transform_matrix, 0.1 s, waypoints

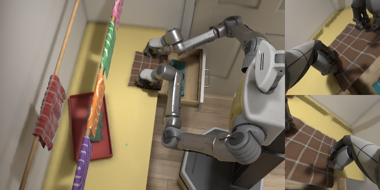R 590 -368 784, -2 0 -100, 99 -10 -2, 26, tips 15 30 134, 25 72 135, 6 72 135, -11 72 131. L 577 -178 785, -2 1 -100, -98 21 2, 26, tips 15 -30 134, 25 -72 135, 7 -72 135, -12 -72 131. Base. Camera 344 764 2441, 13 -46 -88, -96 -27 0
right matrix: 0.102 0.995 -0.021 0.590 0.995 -0.102 0.003 -0.368 0.001 -0.021 -1.000 0.784; gripper: 0.026; thumb: 0.015 0.030 0.134; index: 0.025 0.072 0.135; middle: 0.006 0.072 0.135; ring: -0.011 0.072 0.131
left matrix: -0.205 -0.979 -0.019 0.577 -0.979 0.205 0.008 -0.178 -0.004 0.021 -1.000 0.785; gripper: 0.026; thumb: 0.015 -0.030 0.134; index: 0.025 -0.072 0.135; middle: 0.007 -0.072 0.135; ring: -0.012 -0.072 0.131
base: 0.000 0.000 0.000

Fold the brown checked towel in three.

right matrix: 0.105 0.994 -0.005 0.602 0.995 -0.105 0.003 -0.366 0.002 -0.006 -1.000 0.791; gripper: 0.027; thumb: 0.015 0.029 0.134; index: 0.025 0.073 0.135; ring: -0.011 0.073 0.131
left matrix: -0.205 -0.979 -0.019 0.589 -0.979 0.205 0.007 -0.175 -0.003 0.020 -1.000 0.793; index: 0.024 -0.072 0.135; middle: 0.007 -0.071 0.135
